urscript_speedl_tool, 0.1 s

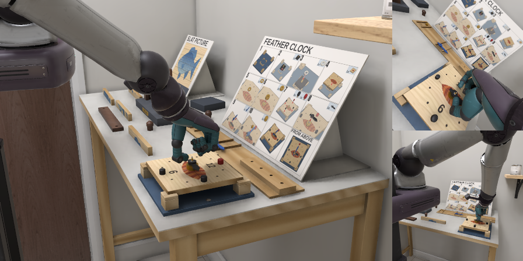R -13 348 825, -1 100 3, 77 -1 64, 14, tips 17 26 106, 17 68 108, 7 43 74, -10 40 66, -21 40 59. Base. Camera 410, -1 32 95, 100 2 0

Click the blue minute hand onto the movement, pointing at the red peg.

speedl(in_tool([0.041, 0.048, -0.098, -0.27, -0.24, 0.07]), a=5)
rq_move(218)
set_thumb([0.000, 0.000, 0.000])
set_index([0.000, 0.000, 0.000])
set_middle([0.000, 0.000, 0.000])
set_ring([0.000, 0.000, 0.000])
set_little([0.000, 0.000, 0.000])
set_base([0.000, 0.000, 0.00])
